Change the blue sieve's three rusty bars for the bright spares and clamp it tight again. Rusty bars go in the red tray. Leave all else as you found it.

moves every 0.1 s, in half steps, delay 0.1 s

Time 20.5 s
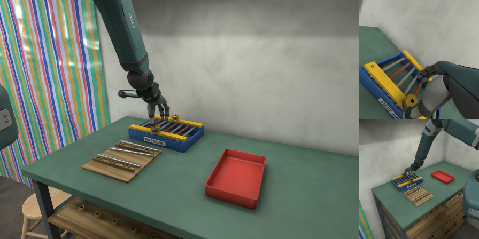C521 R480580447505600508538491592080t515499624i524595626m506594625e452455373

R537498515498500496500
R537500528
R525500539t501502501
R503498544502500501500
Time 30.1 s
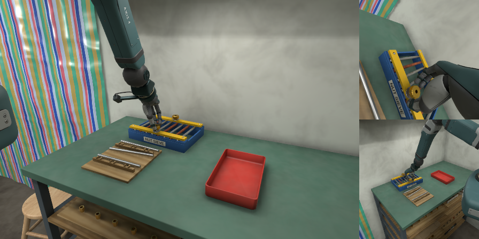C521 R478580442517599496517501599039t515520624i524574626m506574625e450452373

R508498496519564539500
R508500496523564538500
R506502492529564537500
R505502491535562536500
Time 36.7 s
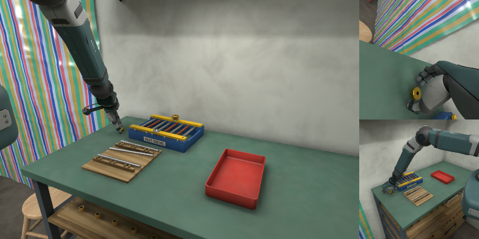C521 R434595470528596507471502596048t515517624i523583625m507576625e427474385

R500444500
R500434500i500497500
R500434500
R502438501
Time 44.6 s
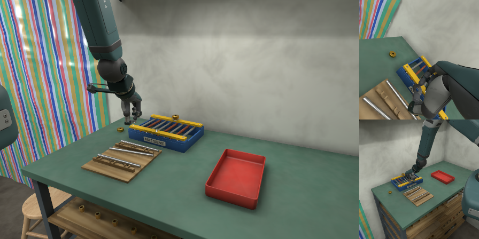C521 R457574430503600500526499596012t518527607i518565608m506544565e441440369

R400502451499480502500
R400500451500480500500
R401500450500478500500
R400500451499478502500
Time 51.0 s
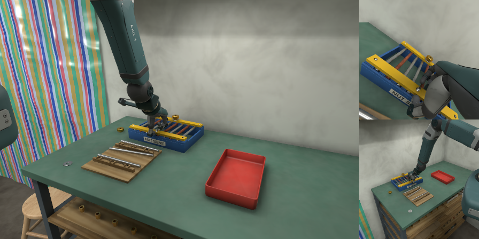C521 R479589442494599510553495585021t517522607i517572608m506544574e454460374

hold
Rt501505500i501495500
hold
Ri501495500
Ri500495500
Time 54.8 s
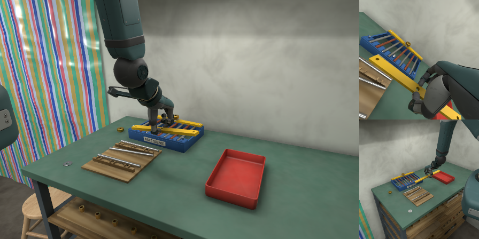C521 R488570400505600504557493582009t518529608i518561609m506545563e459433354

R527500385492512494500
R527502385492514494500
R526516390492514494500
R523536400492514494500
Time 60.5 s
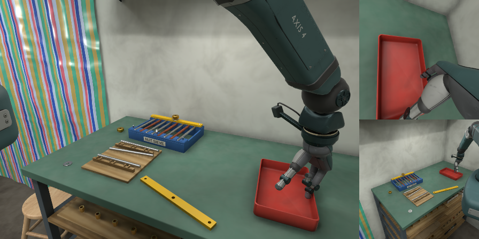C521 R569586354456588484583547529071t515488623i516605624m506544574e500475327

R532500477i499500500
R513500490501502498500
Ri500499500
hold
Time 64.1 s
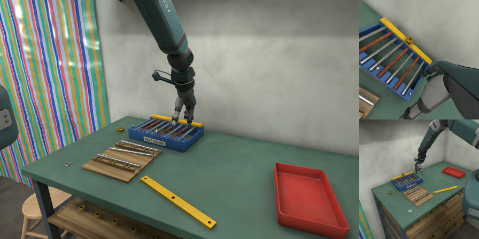C521 R502575430483594471551534579071t515488623i515605623m506544574e464455367

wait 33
R500516500
R502534501
R500544503
R500540503
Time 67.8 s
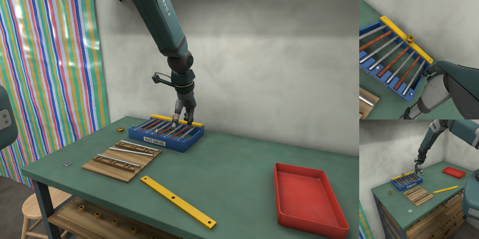C521 R502578430482594471551534579071t515488623i515605623m506544574e465458367

R500534500500500500500
R501528498
R505516497
R509506495500502500500
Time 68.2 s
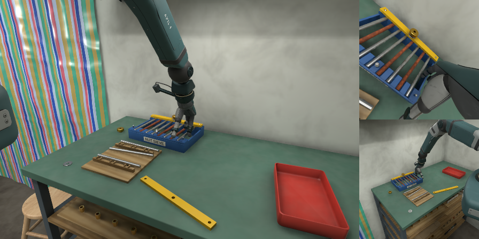C521 R502585430482594471551534579071t515488623i515605623m506544574e466463369

R515500491500504500500
R522500489500504500500
R530500489500506500500
R540500486500508500500i497501500
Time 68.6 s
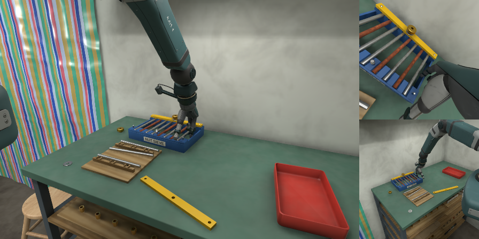C521 R505586429482594471552534578071t515488623i519605624m506544574e467464368

R552500481500510500500i493502499
R564500476500512500500i489504498
R573502472500514500500i487504497
R571500473500514500500i488503497
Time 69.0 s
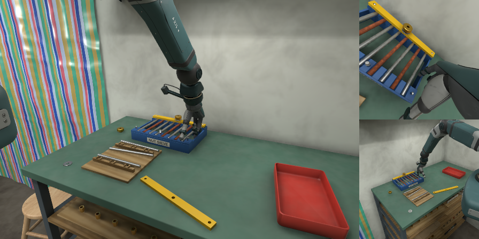C521 R511586428481594472555534576071t515488623i523604625m506544574e470466367

R569500476500514500500i489502497
R566500479500512500500i491503498
R568500481501512498500i490503497
R568500481501512498500i491501498
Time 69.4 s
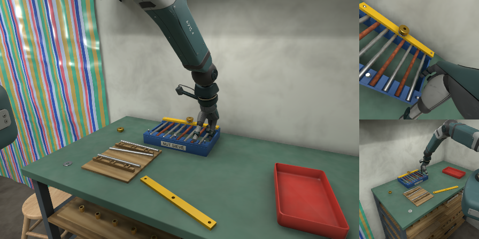C521 R523586424479594473560535572071t515488623i517604624m506544574e475470364

R568500481500512500500i491501498
R565498481500512500500i493500499
R561498483501512498500i494500499
R554500485501510498500i494499499
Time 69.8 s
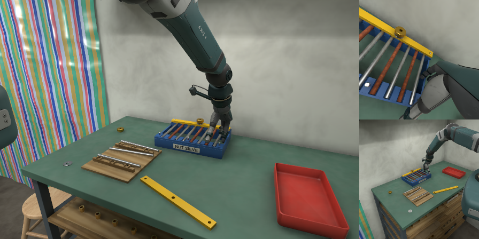C521 R533586422477594474564535569069t515488623i514600624m506544574e479476362

R547498487501508498500i495500499
R540498489i495501499
R525498492i496501500
R511498493
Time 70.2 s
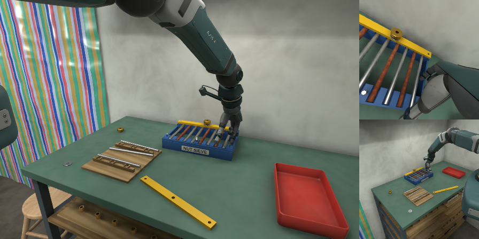C521 R541586421477594475566534567066t515488623i514594625m506544574e482482360

Ri496502499
Ri497502499
hold
Ri498502499
hold
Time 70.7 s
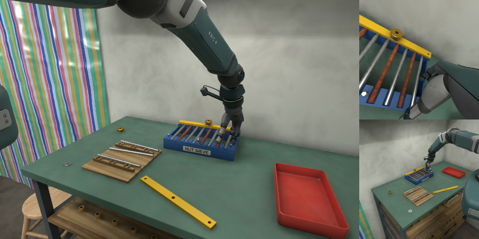C521 R541586421477594475566534566066t515488623i513595626m506544574e482482360

R505492497i499502500
R505470497
R500446497i500501500
R482434500500500500500
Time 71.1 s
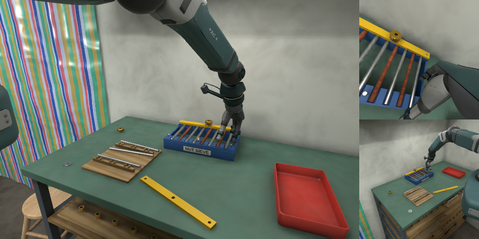C521 R542583421477594475567534566067t515488623i513596626m506544574e482480359

R458442504500496500500i502506499
R431466508500490500500i502509498
R413488508500488500500
R401500509499486502500i501504499
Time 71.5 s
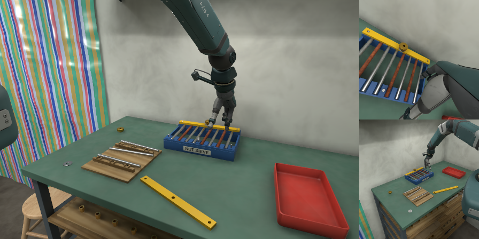C521 R531573421478594475564533569070t515488623i515603625m506544574e478465360

R397502511499484502500
R397504511499484502500
R397504511500484500500
R397504511500484500500
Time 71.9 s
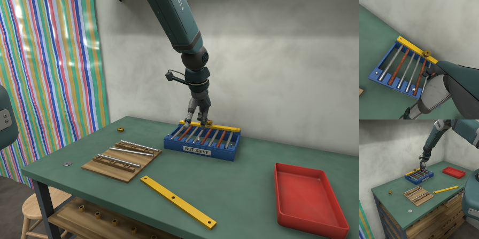C521 R508574424481594472555534577071t515488623i516605624m506544574e467453363

R400504511500484500500
R411502510499486502500
R428502508499488502500
R459502505
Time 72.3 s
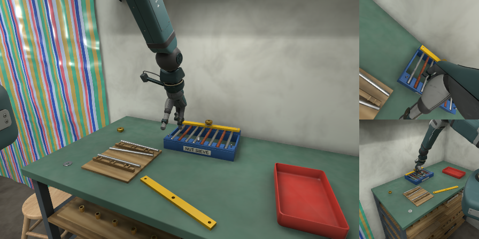C521 R492574425484594470547534581071t515488623i516605624m506544574e461449365

hold
R499500502500500500500
hold
R497504503
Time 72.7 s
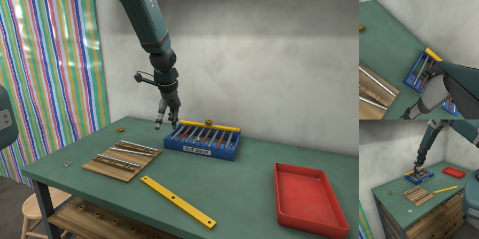C521 R489575425484594470546534582071t515488623i516605624m506544574e458448366

R494516511500498500500
R490530515500496500500
R490538515500496500500
R493536512
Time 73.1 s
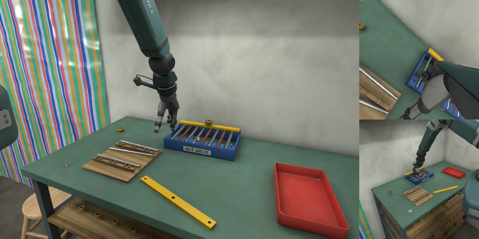C521 R487579427485594469544534583071t515488623i516605624m506544574e458451368

R496532507
R498526499
R502514488
R504504480500502500500
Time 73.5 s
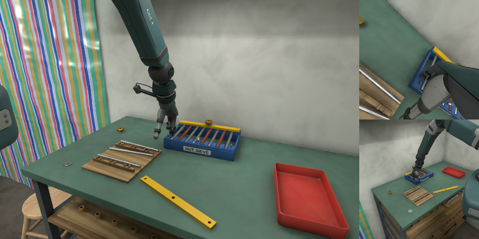C521 R487585428485594469544534583071t515488623i516605624m506544574e459457371

R509500476500504500500
R511500471500506500500
R516500462500506500500
R522500451500508500500i497495502
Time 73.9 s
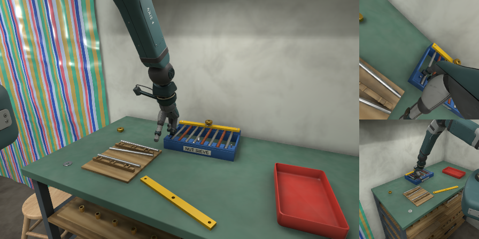C521 R488585424485594470546533582074t515488623i521611622m506544574e460455369

R527502442499510502500i494492503
R533500439499514502500i493491503
R536500434499516502500i491490503
R539502431499516502500i490491502
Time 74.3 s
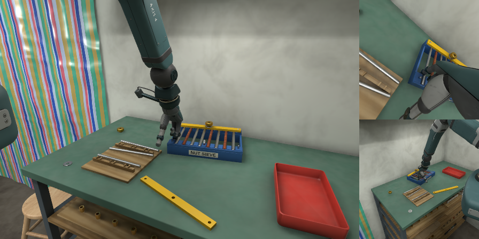C521 R491585415483594471550534580072t515488623i522607624m506544574e462452366

R540502429499516502500i490494501
R540500429500516500500i490496500
R541500428500518500500i491497500
R544500425500518500500i490498499
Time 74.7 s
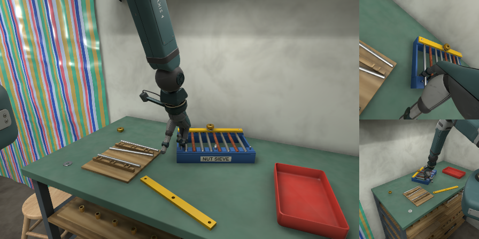C521 R497585403481594472556533575070t515488623i518603625m506544574e467449361

R546500426499518502500i490498499
R544498428499518502500i490499499
R542498431500518500500
R539498431500518500500i494500499
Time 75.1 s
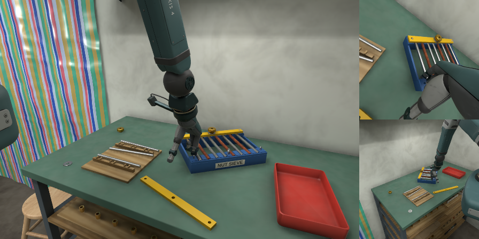C521 R503585390478594474564534569070t515488623i513603624m506544574e472447355

R538498435500518500500i496499499
R534498437500518500500i496498500
R531498440500516500500i497497501
R526500444500514500500
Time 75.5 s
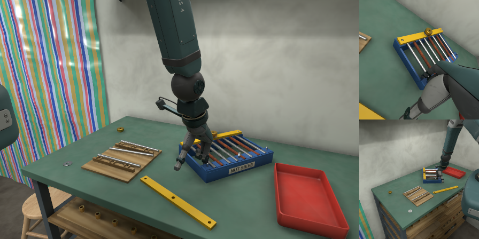C521 R509585379475594477571534561072t515488623i513607623m506544574e477445348

R523500447500512500500i497496501
R521500450500512500500
R520500451499512502500
R517500452499512502500i492491502
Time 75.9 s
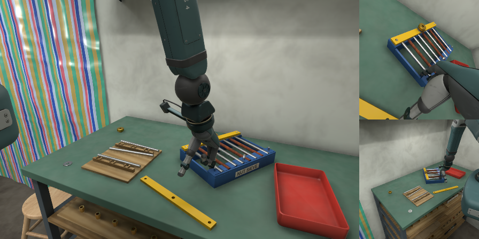C521 R512585373474594478575534558074t515488623i519611622m506544574e480444344

R513500453i492489503
R510500466500508500500i492489503
R506500484
R501500496499502502500i493488503
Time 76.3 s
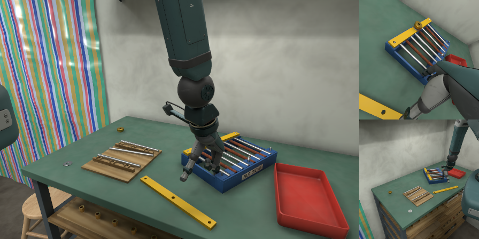C521 R513585369474594479576533555073t515488623i516608623m506544574e481444342

Ri494490502
Ri496491502
hold
Ri498493502
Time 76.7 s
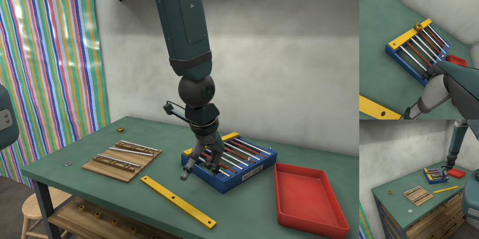C521 R513585369473594479576534556071t515488623i512604624m506544574e481444342

Ri499493502
R498488490i499494502
R499460492500502500500i500494502
R503438500504506498500
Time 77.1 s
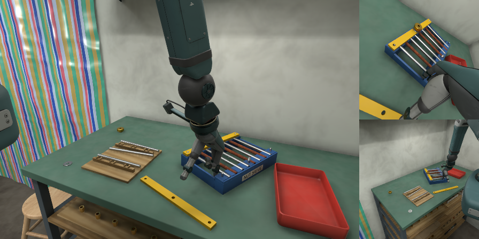C521 R513584369473594479576534555070t515488623i512603624m506544574e480443342

R512430517509514495500i500499500
R518444535515522494500i502505499
R522468549520526491500i503507498
R524488553523528491500i502508498
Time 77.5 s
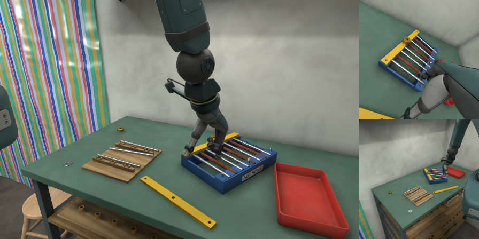C521 R516571374475596490583527549068t515488623i514599626m506544574e475434339

R522496555525528492500
R522498555526526493500
R521500553529526493500
R522500555529526493500
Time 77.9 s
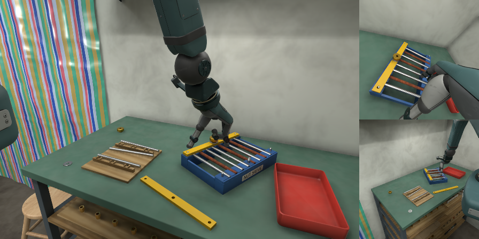C521 R521570387481597514593513534071t515488623i515605624m506544574e475437343

R522500555531524494500
R522500552529524496500
R520500551531524497500
R519502552533522498500
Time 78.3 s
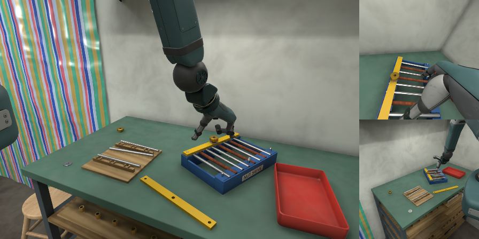C521 R526570398488593535598505521071t515488623i515606624m506544574e475441346

R521502553533522498500
R518502544527516499500
R509500523516508500500
hold
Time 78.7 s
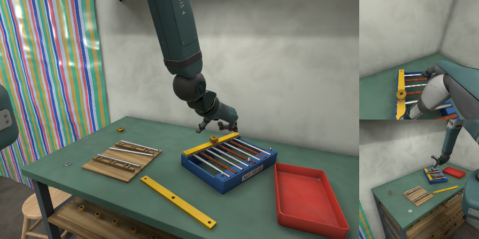C521 R530570408494584554600502508071t515488623i515606624m506544574e477447350

hold
R500500497500500500500
hold
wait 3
Ri501500500m500500501
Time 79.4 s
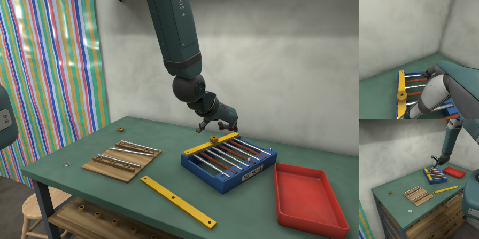C521 R530570408494584555600502508071t515488623i515606624m506544574e477447350

Ri503500500m500500510
Ri505501500m499509530
Ri507502500m499538546
Ri506503499m500554540
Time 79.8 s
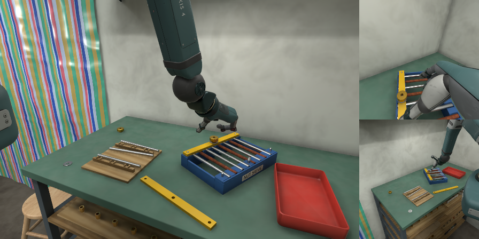C521 R530570408494584555600502508071t515488623i519603625m505546595e477447350

Rm501546521
Rm501528503
Rm501515499
hold
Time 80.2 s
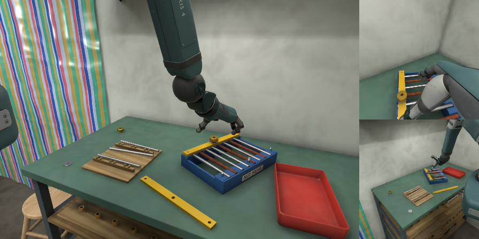C521 R530570408494584555600502508096t515488623i523602626m506599625e477447350

R500504503t500510501i500492499m500487500
R499510507500498500500t500511501i500491499m500487500
R499514514t500514501i500491499m500488500
R499514517500498500500t500512500i501490500m500488500
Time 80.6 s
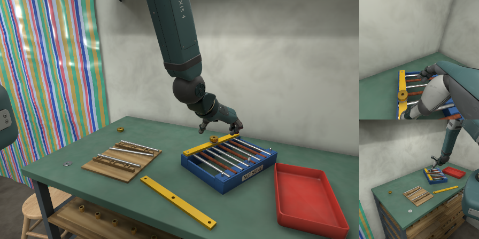C521 R530571409494584554600502508080t515498624i523593625m506592625e477448351

R499514517500498500500t500512500i501487500m500488500
R500514516t500512500i500487500m500488500
R500514516500498500500t500511500i500495500m500495500
R497516516500498500500t500504500i500495500m500496500
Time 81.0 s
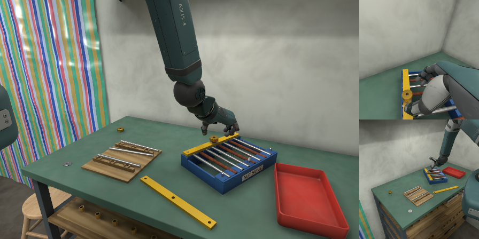C521 R530574413493584555600502510053t515512625i524579625m506579625e477451353

R499514517t500503500i500497500
R497516516500498500500i500499500
R499516514t500512498i499494499m500494498
R500518513500498500500t500504500i500498500m500498500
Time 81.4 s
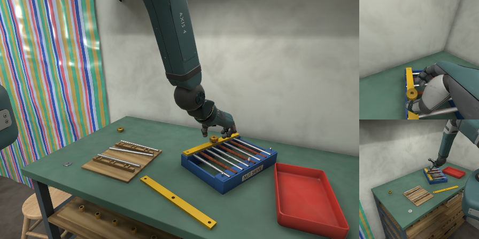C521 R529578416492584554599502511046t515516624i524577625m506577625e478455355

R500518510t501512498i499493499m500494499
R499520504t500501500i500499500m500500501
R499516502t500511498i500495499m500495499
R500510500t499500501i501498501m500497501
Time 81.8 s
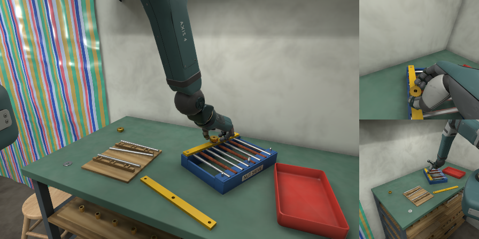C521 R529581418491584554599502512031t516525623i523571625m506572625e478459357

Rt499500501m500496501
Rt500494501i500498501m500497501
Ri500495500m500495500
Ri500494500m500495500
Rt500499500i500494500m500495500
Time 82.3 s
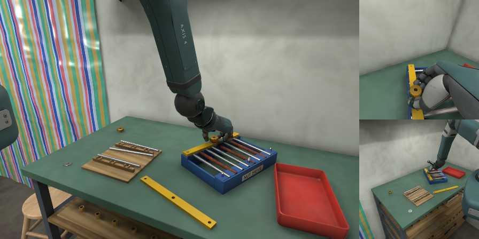C521 R529582418492583554599502512029t515522624i524567626m506567626e478460357

Rt501512498i499495498m500495498
Rt502525493i498489496m500489495
Rt503535487i497484494m499484492
Ri498483494
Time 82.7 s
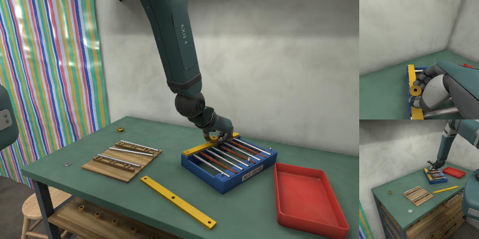C521 R529582418492583554599502512022t515527624i524565625m506565625e478460357

Rt504532487i497481493m499483492
R500498503488488495500
R501496508465466489500
R501494511447448485500
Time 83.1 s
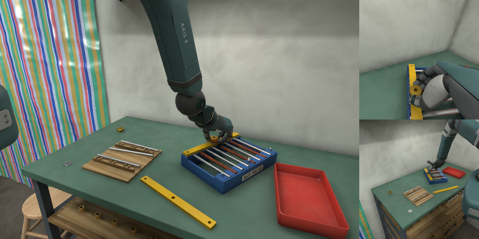C521 R529582418490587549598501518021t515528623i523565625m505564625e478460357

R500494513446438481500
R497496510451432475500
R494498511456430472500
R492500509461430468500
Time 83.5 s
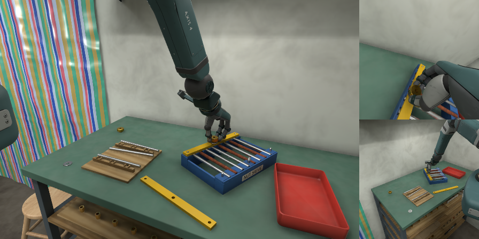C521 R529582418492599510581501558021t516528624i523565625m505563625e477458357

R492500506465430464500
R489500504472430459500
R489502501474430453500
R487504500479432447500
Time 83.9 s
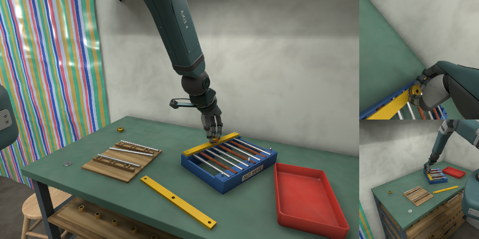C521 R529582419520597490544501590020t517528624i523564625m505563625e475458359

R487504497484436440500t501532487m500485493
R490504497490452450500t500518494i499490497m500491496
R494502498493476474500t500502500i500499500m500499500
R498500499498496496500t501498500i500502500m500501499
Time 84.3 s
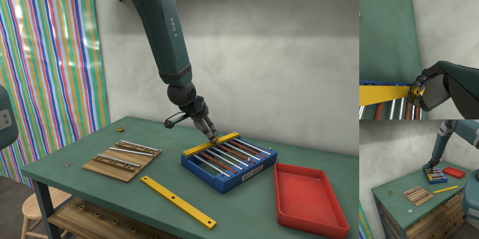C521 R528582419556583495507501600021t516527624i523564625m505564626e473458361

R501498498501504506500t501497500i500504500m500503499
R504498501504510508500t500492499i500510500m500509499
R507496504509516515500t500479500i500524500m501523499
R509496505510522519500t499474500i500527500m501529500
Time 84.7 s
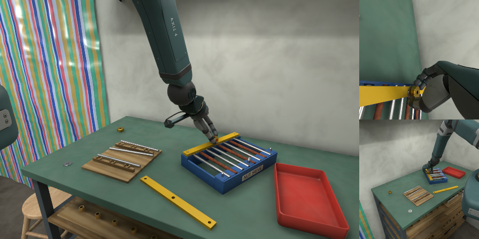C521 R528582419553585494510500599034t516521624i523571625m505571625e473458361

R509496505512524520500t499480500i500519500m501520500
R509496505513524519500t499490500m501509500
R509498505513524519500
R509498505513526519500
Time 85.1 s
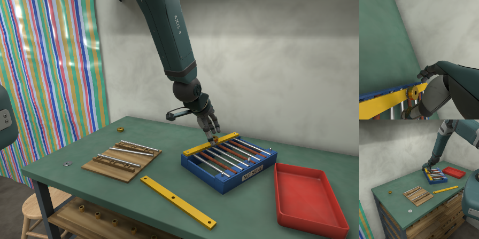C521 R529581420539592494527495596081t515498624i524594625m506595625e474458360

R509496505513526519500
R509496505513526519500t500501500
R509498505513526519500
R509498505513526519500
